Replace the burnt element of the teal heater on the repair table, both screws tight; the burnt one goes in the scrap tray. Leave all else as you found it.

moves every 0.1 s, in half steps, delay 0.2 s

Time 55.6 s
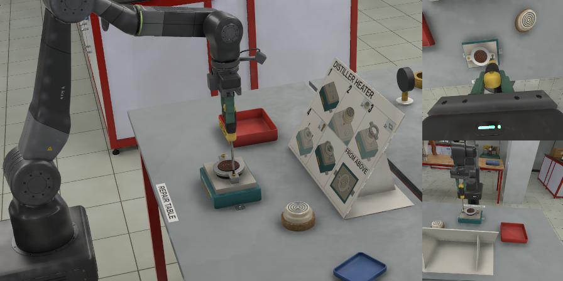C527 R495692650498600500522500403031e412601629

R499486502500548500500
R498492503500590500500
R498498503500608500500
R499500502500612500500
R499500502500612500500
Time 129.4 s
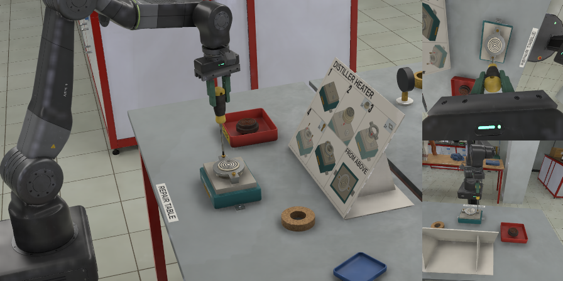C527 R489692675500600501404501471031e410602637

R494506501502614501500
R494506501502616501500
R494506501502616501500
R496506502502616501500
R496506502502616501500
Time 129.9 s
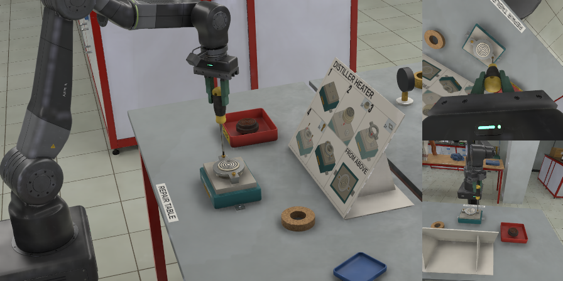C527 R489692675501600501437500578031e410602637

R498506503502614501500
R498506503502614501500
R498506503502616501500
R499506502502616501500
R501506503502616501500
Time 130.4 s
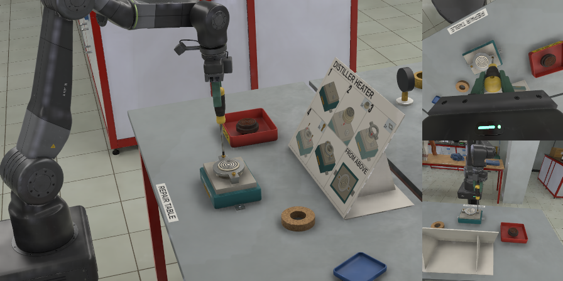C527 R488692676501600500528500596031e410602637

R502506501502616501500
R502506501503616499500
R500506500503616499500
R503506499502614501500
R503506499502614501500
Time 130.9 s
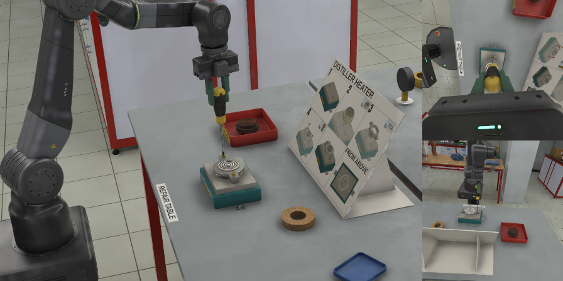C527 R489693676501600499599499511031e410603638

R501506498500616500500
R501506498500608500500
R499506497500568500500
R498506499500526500500
hold
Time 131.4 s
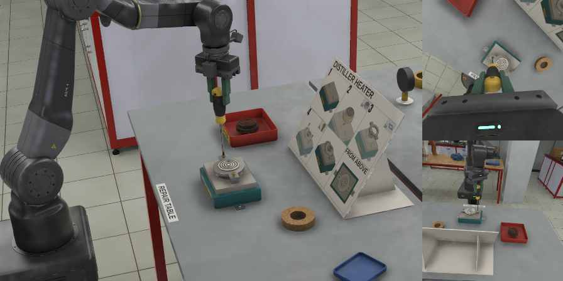C527 R490693676500600499576500435031e411603638

R498506499
R498504499
R498496499
R498488499500494500500
R497486498501454498500
R496492499500410500500
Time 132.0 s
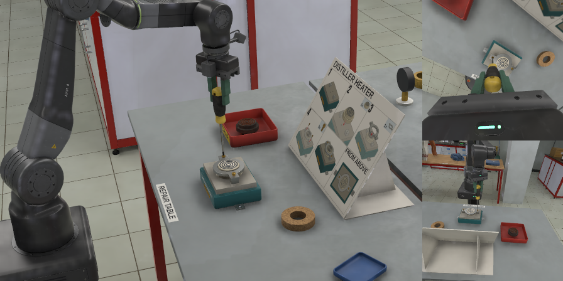C527 R490692676500600499576500435031e411603638

R496496499500390500500
R496498499500388500500
R495498497500388500500
R495498497500386500500
R495498497500386500500
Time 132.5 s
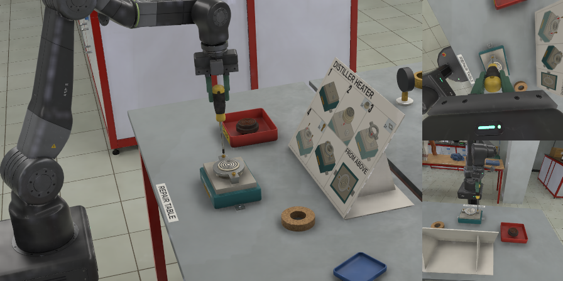C527 R489691677501600500597499526031e410602638

R495498497500388500500
R496498495500388500500
R498498496500386500500
R498498496500386500500
R498498496500388500500
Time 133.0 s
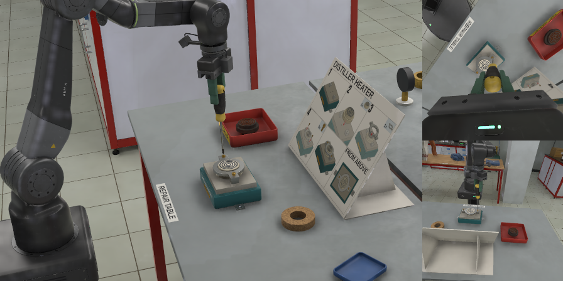C527 R488691676501600501523499597031e409602637

R499498494500388500500
R499498494500386500500
R501500496501386498500
R501498496501386498500
R499498497498386499500
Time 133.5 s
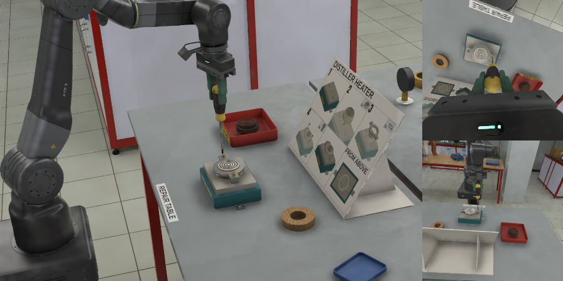C527 R489691675500600502419499559031e410602637

R501498498498388499500
R503498499500388500500
R501498498500386500500
R501498498501386498500
R500500500501394498500
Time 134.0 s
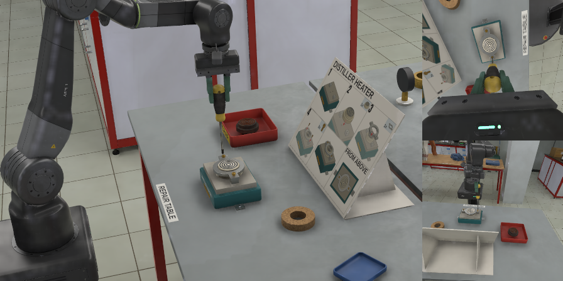C527 R490691675499600500406499467031e411603637

R500508500500434500500
R498514499500486500500
R497510498500544500500
R495504497500590500500
R495504497500610500500
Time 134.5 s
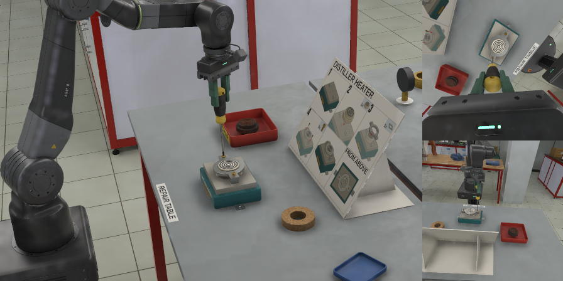C527 R490693675500600501418500443031e411603638

R494504498502614501500
R494504498502616501500
R496504499501616503500
R494504501501616503500
R494504501501616503500
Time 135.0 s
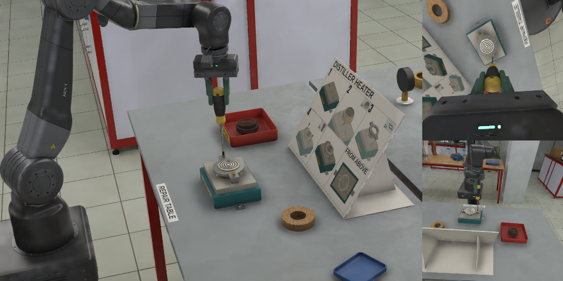C527 R489693675500600501406500535031e410602637

R494504501502614501500
R496504502502614501500
R498504503502616501500
R498504503502616501500
R498504503502616501500
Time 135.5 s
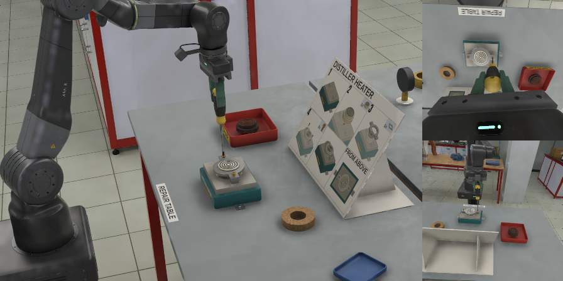C527 R489693675501600500496500600031e410602637

R499504502502616501500
R501504503502614501500
R501504503502614501500
R500504500502616501500
R500504500503616499500
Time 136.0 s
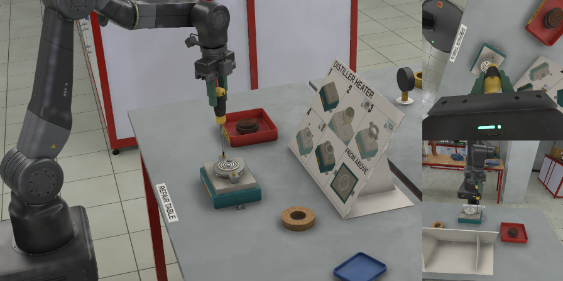C527 R489693676501600499580500560031e410603638

R501504498503616499500
R503504499502616501500
R503504499502616501500
R501504498500608500500
R498504499501568498500
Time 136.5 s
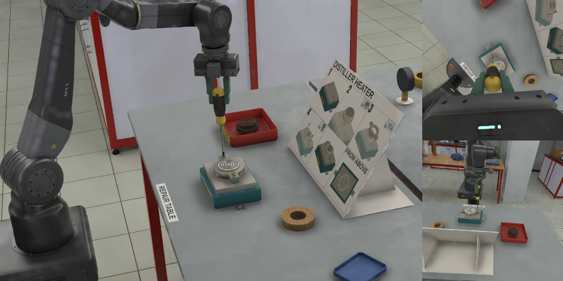C527 R490693676500600499591500458031e411603638

hold
hold
R500504500502502501500
hold
R498502499
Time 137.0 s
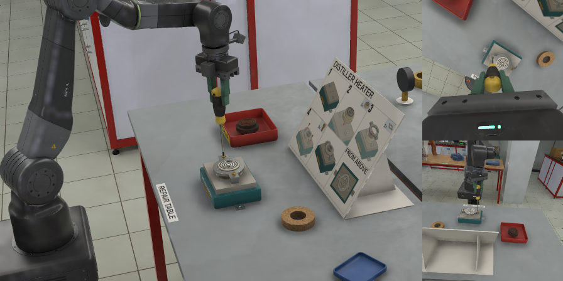C527 R490693676500600499575499434031e411603638

R498494499
R498488499500494500500
R497486498500454500500
R496492499500410500500
R496498499500390500500
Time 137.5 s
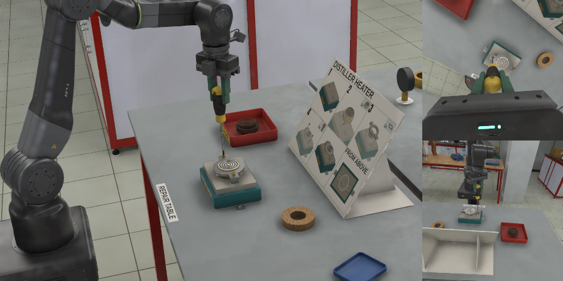C527 R490691676500600499584500445031e411603638

R496498499500386500500
R494498498501388498500
R495498497501388498500
R495498497500386500500
R496498495500386500500
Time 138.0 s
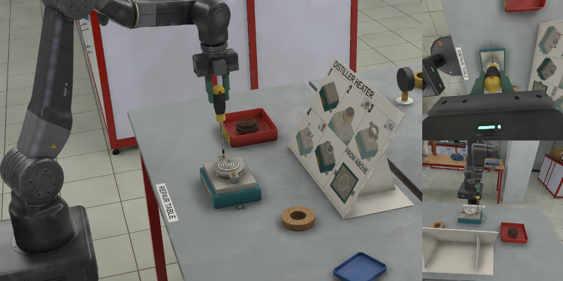C527 R489691676501600500589499546031e410602637

R496498495500388500500
R498498496500388500500
R498498496500386500500
R498498496500386500500
R499498494498386499500
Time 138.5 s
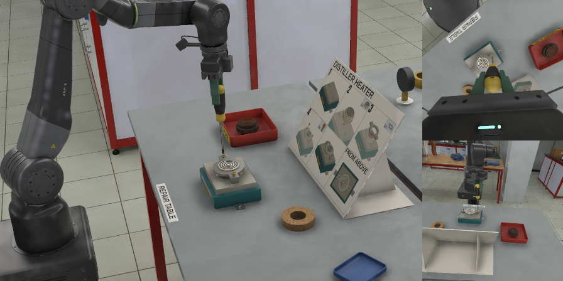C527 R489691676500600501502499600031e409602637

R501498496499388497500
R499498497500388500500
R499498497500386500500
R502498497500386500500
R502498497501386498500
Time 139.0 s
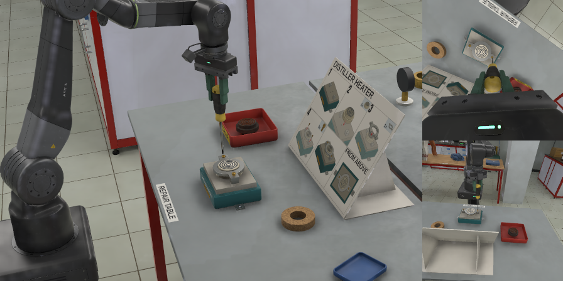C527 R489691675500600501409499540031e410602637

R501498498501386498500
R500498500498388499500
R500498500498388499500
R500500500500394500500
R498508499501434498500
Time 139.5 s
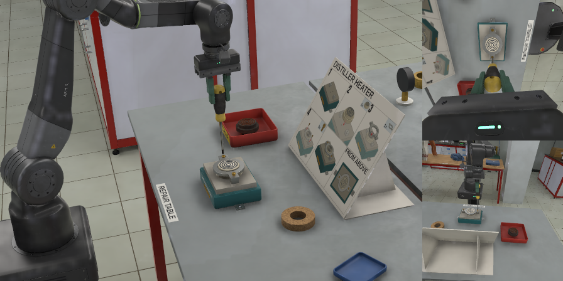C527 R490691675499600500414499448031e411603637

R498514499501484498500
R497510498500544500500
R497504498502590501500
R495504497502610501500
R495504497502614501500
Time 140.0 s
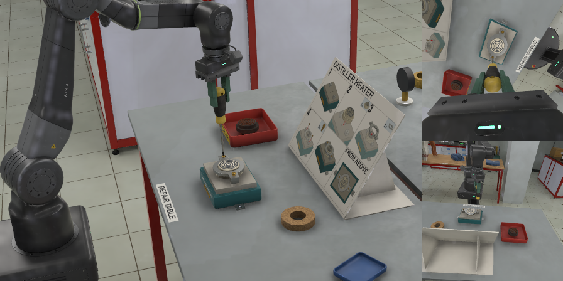C527 R490693675500600501412500452031e411603637

R496504499501616503500
R496504499501616503500
R494504501502616501500
R494504501502616501500
R496504502502614501500
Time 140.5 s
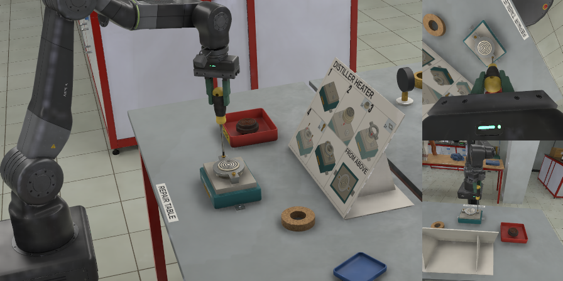C527 R489693675501600501416500554031e410602637

R496504502502614501500
R496504502502616501500
R498504503502616501500
R498504503502616501500
R499504502502614501500
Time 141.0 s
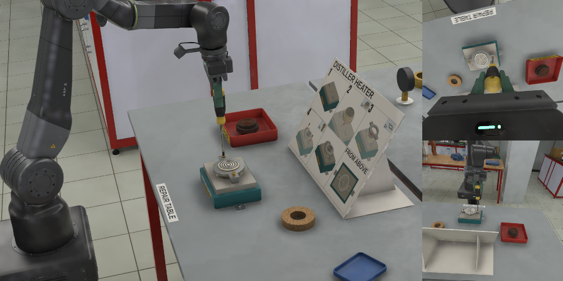C527 R488693676501600500518500598031e410602637

R499504502502614501500
R502504501502616501500
R502504501502616501500
R500504500503616499500
R500504500503616499500
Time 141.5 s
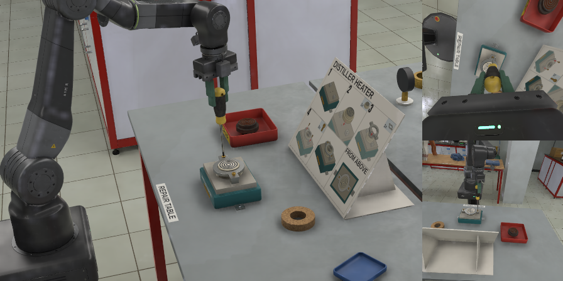C527 R489693676501600499591500542031e411603638

R501504498502614501500
R503504499502614501500
R501504498502608501500
R499504497501568498500
R498504499501526498500
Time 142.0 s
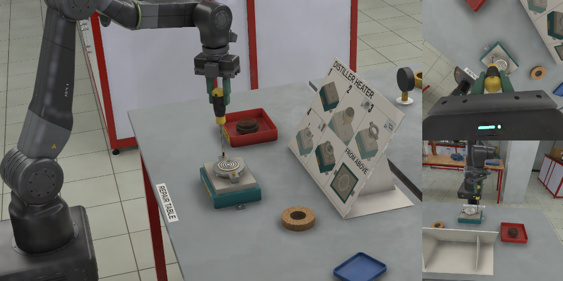C527 R490693676500600499582500442031e411603638

hold
hold
R498494499
R498488499502492501500
R498486499502454501500
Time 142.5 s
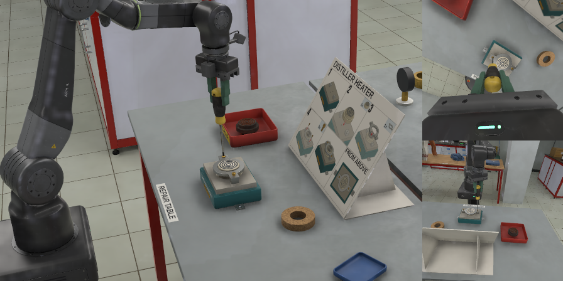C527 R490693676500600499575499434031e411603638

R497492498500412500500
R496498499500390500500
R496498499500386500500
R494498498501388498500
R495498497501388498500
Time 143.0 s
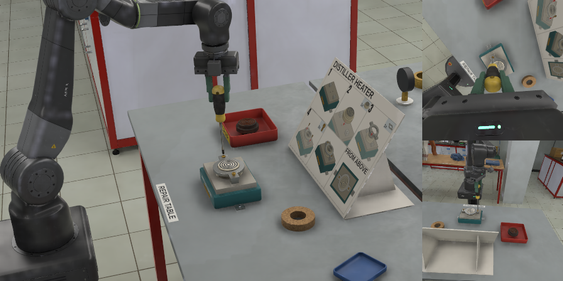C527 R489691677500600500599500516031e410603638

R495498497500386500500
R498498496500386500500
R498498496500388500500
R496498495500388500500
R496498495500386500500
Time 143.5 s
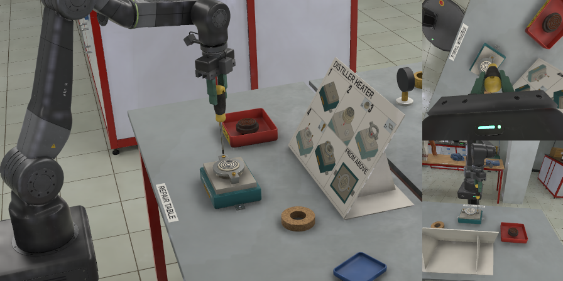C527 R489691676500600501544499590031e410602637

R498498496501386498500
R501498496501386498500
R501498496498388499500
R499498497498388499500
R499498497500386500500
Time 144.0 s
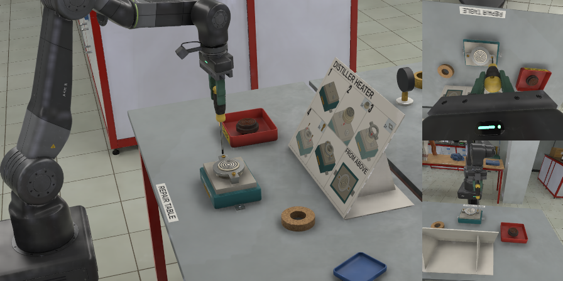C527 R489691675500600501442499582031e410602637

R501498496501386498500
R502498497501386498500
R501498498500386500500
R500498500498388499500
R500498500501388498500
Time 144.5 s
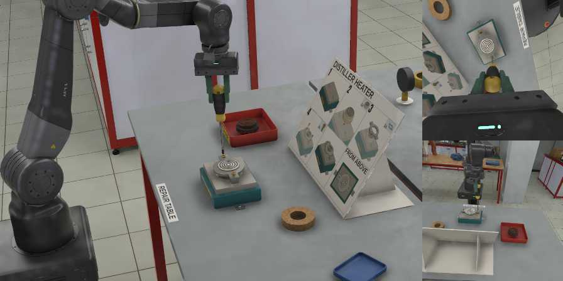C527 R489691675499600501401499488031e411602637

R500500500501394498500
R501508498500434500500
R498514499500484500500
R497510498500544500500
R495504497500590500500
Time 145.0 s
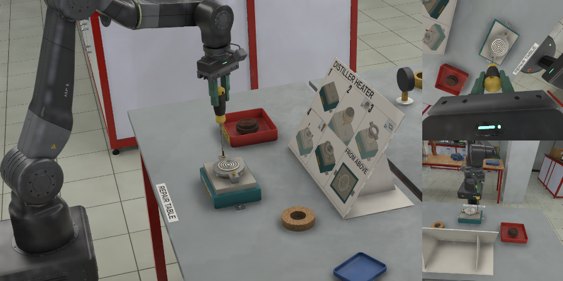C527 R490693675499600501429500430031e411603638

R495504497500610500500
R494504498502614501500
R496504499502616501500
R496504499501616503500
R494504501501616503500
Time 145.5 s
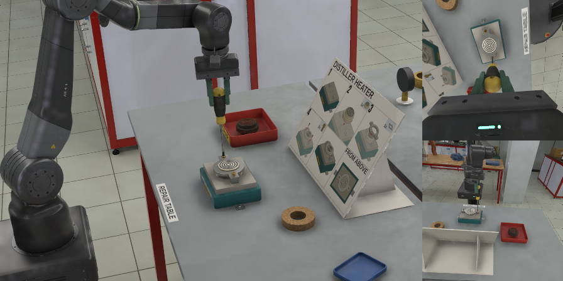C527 R489693675500600501401500514031e410602637

R494504501502616501500
R494504501502614501500
R496504502502614501500
R498504503501616503500
R498504503502616501500
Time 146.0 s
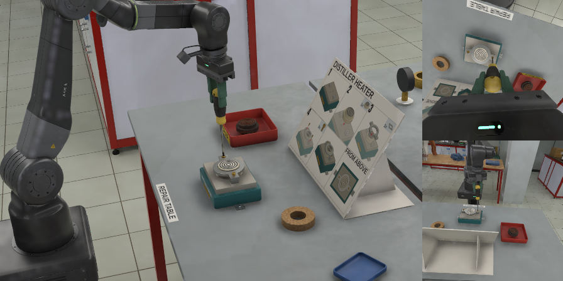C527 R489693675501600501465500594031e410602637

R498504503502616501500
R499504502502616501500
R499504502502614501500
R499504502502614501500
R500504500502616501500
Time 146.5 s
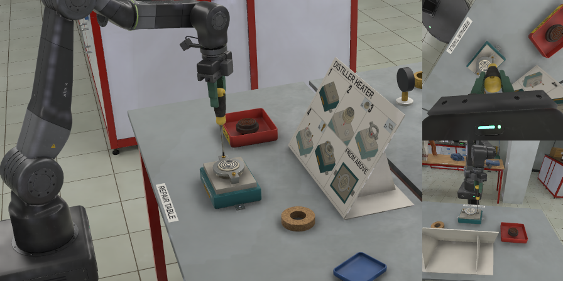C527 R489693676501600500565500576031e410602638

R502504501502616501500
R500504500502616501500
R501504498503616499500
R501504498503616499500
R501504498502608501500
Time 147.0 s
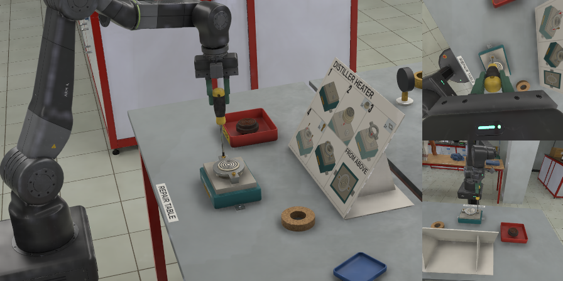C527 R489693676500600499598499479031e411603638

R500504500500568500500
R498504499
hold
hold
R498494499
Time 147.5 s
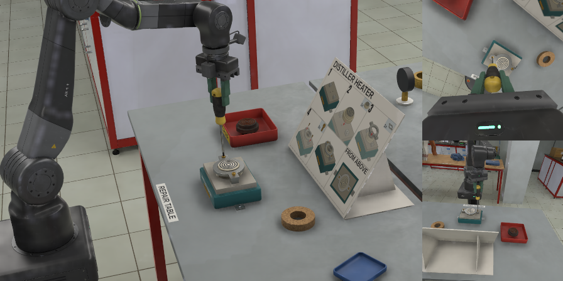C527 R490693676500600499575499434031e411603638

R498488499502494501500
R498486499502454501500
R497492498500410500500
R496498499501392498500
R494498498501388498500
R494498498500386500500
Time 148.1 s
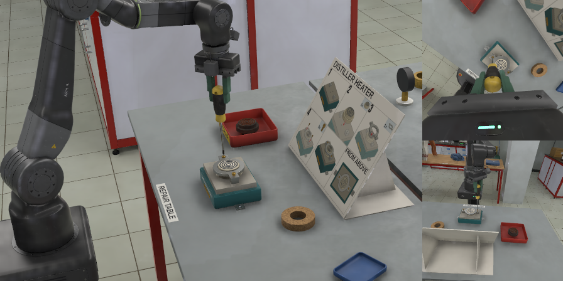C527 R490691676500600500596500473031e411603638

R496498499500386500500
R497498498500388500500
R496498495500388500500
R496498495500386500500
R498498496501386498500
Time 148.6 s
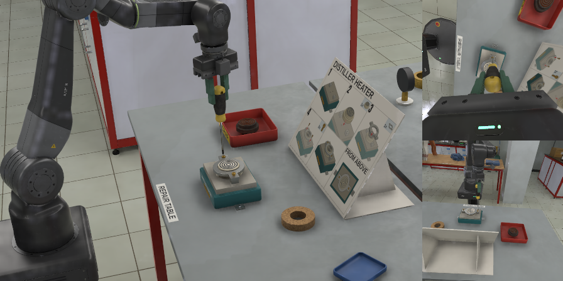C527 R489691676500600500570500571031e410602637

R498498496501388498500
R498498496498388499500
R499498494498386499500
R499498494500386500500
R501498496500386500500
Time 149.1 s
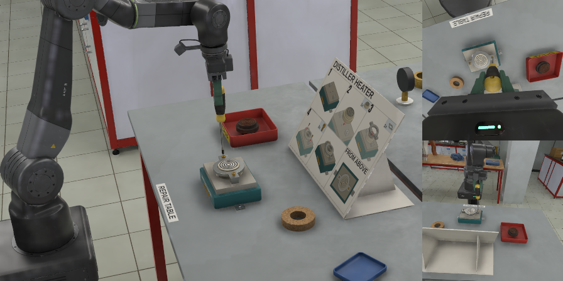C527 R489691675500600501461499592031e410602637

R499498497500386500500
R499498497500388500500
R501498498501388498500
R501498498501386498500
R501498498499386497500
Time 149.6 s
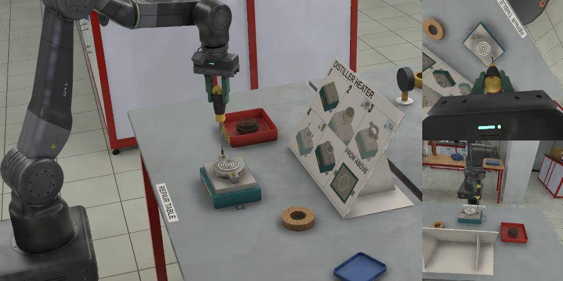C527 R489691675499600501402499520031e410602637

R501498498498388499500
R500500500500396500500
R500508500500434500500
R498516499501484498500
R497512498500546500500
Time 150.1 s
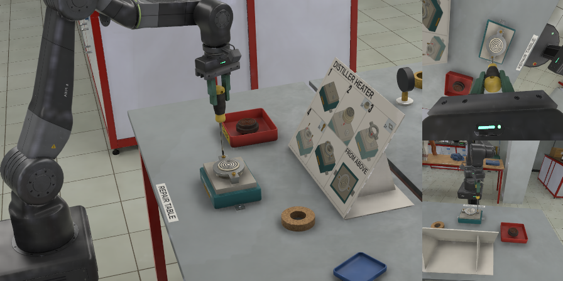C527 R490692675499600500432500427031e411603638

R495506497502594501500
R494506498502616501500
R496506499502620501500
R496506499501620503500
R496506499502622501500
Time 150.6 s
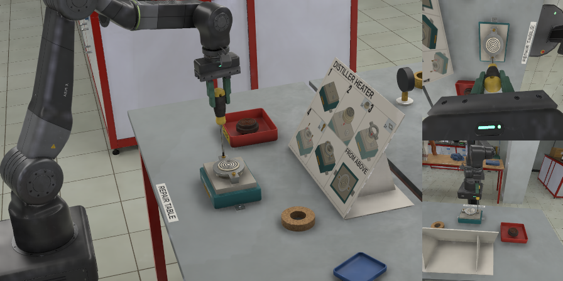C527 R489693675500600501401500485031e411603637

R494506501502622501500
R496506502502620501500
R496506502502620501500
R496506502502622501500
R498506503502622501500
